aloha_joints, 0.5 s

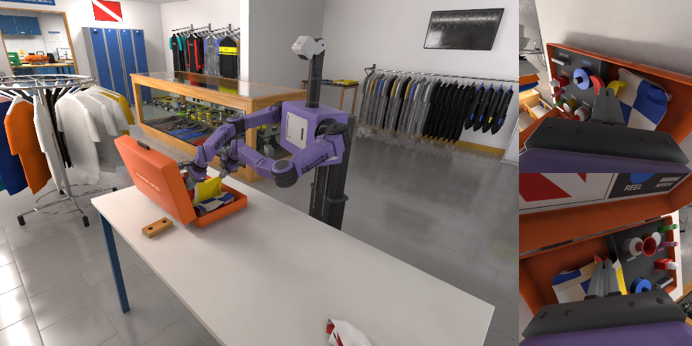R joints 80 5 88 56 -90 -107 -110, 649 -67 140, 32 -34 -88, 25 -87 43, 3. L joints 68 14 96 97 -103 -74 125, 467 -137 140, 26 -47 -85, -28 80 -53, 3. Torso joints 824. Base. Camera 837 1194 776, -36 -84 -41, -92 39 2
[1.180, 0.243, 1.668, 1.695, -1.799, -1.284, 2.189, 0.03, 1.403, 0.080, 1.541, 0.985, -1.578, -1.861, -1.928, 0.03, 0.824, 0.000, 0.000, 0.000]

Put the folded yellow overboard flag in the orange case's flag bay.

[1.164, 0.379, 1.639, 1.821, -1.754, -1.326, 2.201, 0.03, 1.364, -0.032, 1.510, 0.943, -1.623, -1.833, -1.841, 0.02, 0.824, 0.000, 0.000, 0.000]
